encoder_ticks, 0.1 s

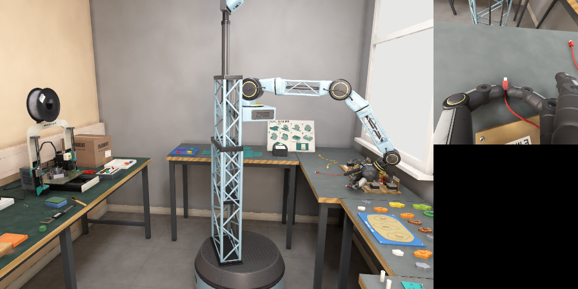R joints 32 85 1 61 6 77 -98, 594 -289 20, -51 46 -73, 51 84 17, 4, tips 0 -15 158, 30 106 171, 0 12 160, -30 107 170. Torso joints 739. Base. Camera -506 -1774 635, 19 96 -21, 98 -19 0
2412,3013,2055,2748,2122,2920,928,4,0,-15,158,30,106,171,0,12,160,-30,107,170,739,0,0,2048

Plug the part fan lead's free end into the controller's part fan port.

2412,2999,2056,2760,2121,2922,930,0,0,-1,149,30,98,175,0,-9,147,-30,101,173,739,0,0,2048
